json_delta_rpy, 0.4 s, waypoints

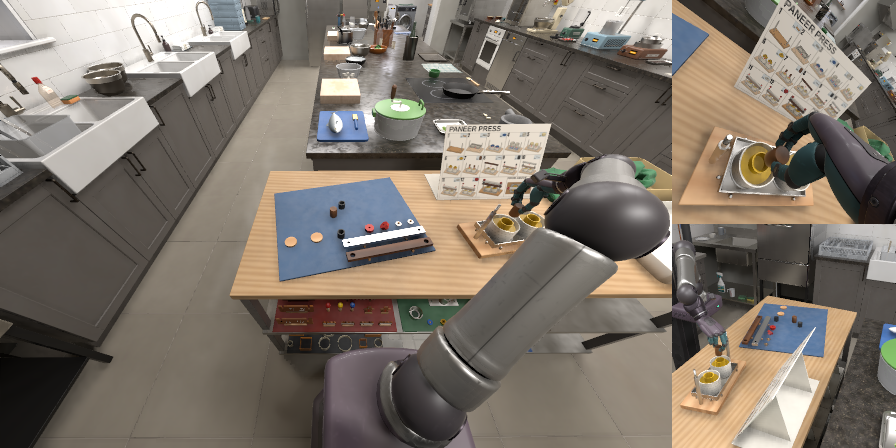R 543 -439 1016, 0 0 -100, 99 -13 0, 22, tips 16 27 124, 24 64 126, 7 65 125, -10 43 56, -22 42 51. Base. Head 0 48. Camera 21 151 1511, 67 0 -74, 0 -100 0

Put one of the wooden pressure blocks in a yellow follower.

{"arm": {"position": {"x": 0.1, "y": 0.5, "z": -10.1}, "rotation": {"roll": -0.1, "pitch": 0.0, "yaw": -0.1}, "grip": 0.07, "thumb": {"thumb_x": 2.5, "thumb_y": 20.9, "thumb_z": -6.9}, "index": {"index_x": -2.1, "index_y": -12.2, "index_z": -4.0}, "middle": {"middle_x": -0.3, "middle_y": -8.7, "middle_z": -3.6}, "ring": {"ring_x": -0.1, "ring_y": 0.3, "ring_z": -0.2}, "little": {"little_x": 0.6, "little_y": -1.0, "little_z": 0.8}}, "base": {"forward": 0.1, "left": -0.2, "turn_left": 0.0}}
